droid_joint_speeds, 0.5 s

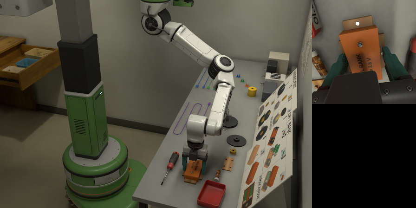R joints 8 64 105 79 -66 -72 -1, 603 -385 23, 0 0 -100, -100 4 0, 72. Torso joints 532. Base. Camera 774 -1530 1008, -24 83 -50, 96 28 -1

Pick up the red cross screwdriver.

[-0.05, 0.11, 0.00, 0.25, -0.05, -0.10, -0.15, 0.26, 0.002, 0.000, 0.000, 0.000]
